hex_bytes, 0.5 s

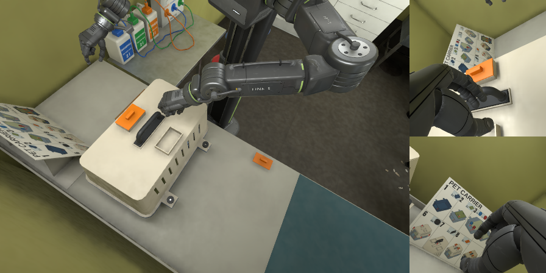R -323 558 559, -20 95 -24, -61 -31 -73, 18, tips 12 18 105, 12 61 105, 6 37 62, -8 34 55, -18 33 50. L -33 538 355, -5 100 2, 100 5 -7, 22, tips 13 -22 105, 20 -57 106, 6 -56 105, -8 -34 52, -18 -33 48. Base. Camera 903, 11 89 45, 99 -12 0

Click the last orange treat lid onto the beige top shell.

8048007FF800800800C5B8008008008008008008008008008008008008008008007B1E09A988207B83F4BA7800800800800800800800800800800801812803804816800800800
